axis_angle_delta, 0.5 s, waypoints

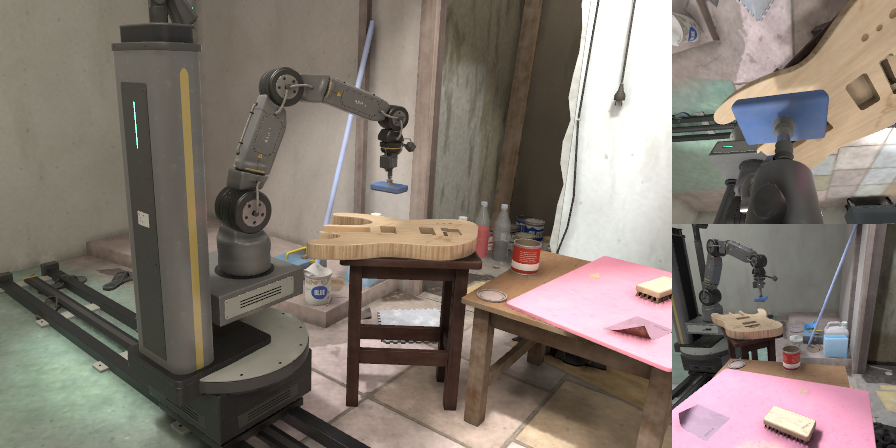R 485 -169 633, 0 0 -100, 15 -99 0, 0. Base. Camera -831 -1101 962, 73 63 -27, 66 -75 2

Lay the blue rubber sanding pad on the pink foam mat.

position: 0.0 0.0 0.0
base: 0.0 -16.0 0.0
